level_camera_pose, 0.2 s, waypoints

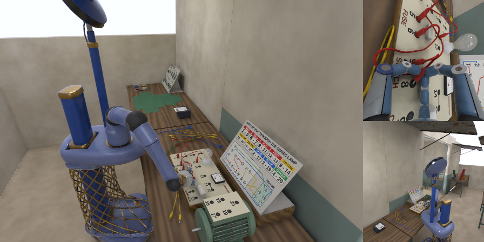R 52 840 872, 33 57 75, 91 -41 -8, 9, tips 0 -15 130, 9 7 129, -7 7 129. Base. Camera 909, 0 48 88, 100 -1 0
R513710468533557575591459492009t500500500i500500500m500500500 B500500500

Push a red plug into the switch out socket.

R514711468533557575591459492000t500503498i500497499m499497499
